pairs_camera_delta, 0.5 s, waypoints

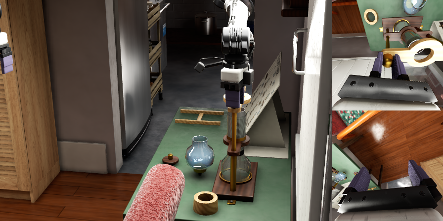R -518 -132 1663, 3 93 36, -90 -14 42, 94. L 192 -27 1547, 3 93 36, 43 -34 84, 24. Base. Camera 845, -3 -93 -36

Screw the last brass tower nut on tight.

R: position x=-1 y=+0 z=+1 | L: position x=-1 y=-1 z=+1 rotation rx=+0.8 ry=+32.2 rz=+12.4 grip=-24 | base forward=+0 left=+0 turn_left=+0.0
